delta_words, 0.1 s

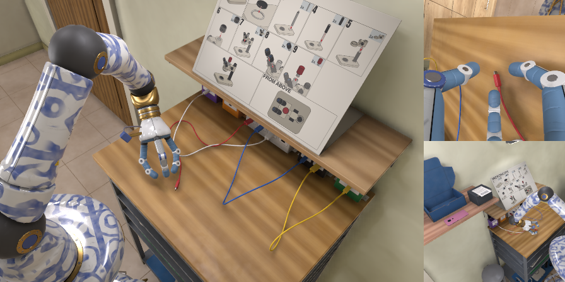R -129 740 548, 25 67 -70, -23 75 62, 44, tips 0 -31 147, 26 15 147, -26 15 147. Camera 1655, 0 75 67, 100 0 0

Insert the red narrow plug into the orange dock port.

R right 3 down 1 cw 1 close 3t500503500i498499500m502498500
